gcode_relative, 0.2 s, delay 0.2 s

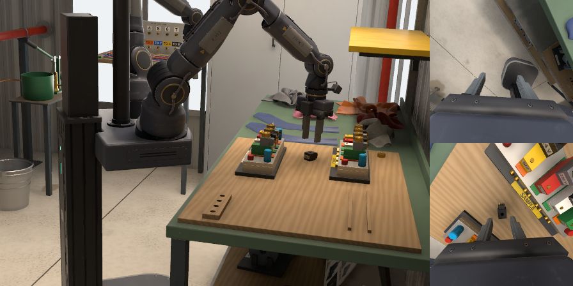R 488 -323 86, -1 1 -100, 30 -95 -1, 38. L 336 359 168, 0 0 -100, 18 -98 0, 70. Base. Camera -491 -1883 562, 37 89 -27, 93 -38 4

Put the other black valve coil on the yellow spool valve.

T1 G91 G1 X-0.4 Y-0.5 Z-5.1
